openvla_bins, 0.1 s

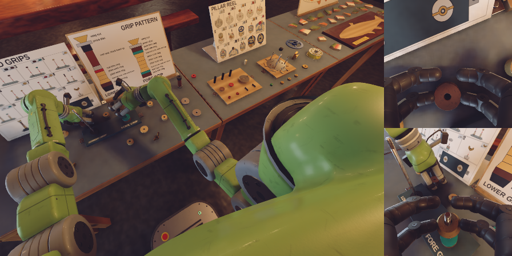R -329 -104 689, -86 15 49, 16 -84 53, 12, tips 18 -17 128, 18 11 127, -18 23 131, -18 -22 131. L -526 -38 789, -5 18 98, 99 -9 7, 17, tips 18 17 128, 18 -16 127, -18 -24 130, -18 24 130. Base. Camera 1455, 0 -53 -85

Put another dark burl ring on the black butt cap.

129 135 138 128 128 128 23 128 128 128 128 128 128 128 128 128 128 128 128 128 128 128 128 128 128 31 128 128 128 128 128 128 128 128 128 128 128 128 128 128 128
